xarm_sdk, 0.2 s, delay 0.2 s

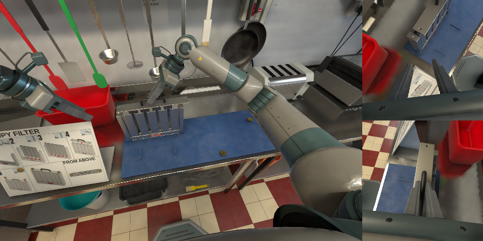R 629 20 294, 0 60 -80, 100 0 -1, 11. L 557 257 327, 26 -34 -90, -77 -63 2, 46. Base. Head -12 49. Camera 134 -14 706, 64 -13 -75, -20 -98 0
right.set_servo_cartesian([628.5, 19.9, 294.0, -179.5, -36.8, 89.6])
right.set_gripper_position(73)
left.set_servo_cartesian([556.6, 256.7, 327.2, 178.9, -25.2, -50.1])
left.set_gripper_position(307)
base.move(0.0, 0.0, 0.0)
head.move(-11.5, 48.8)

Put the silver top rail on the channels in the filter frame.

right.set_servo_cartesian([651.0, 39.2, 275.6, -180.2, -36.9, 89.6])
right.set_gripper_position(3)
left.set_servo_cartesian([556.4, 256.6, 327.4, 178.9, -25.2, -50.2])
head.move(-11.4, 48.7)
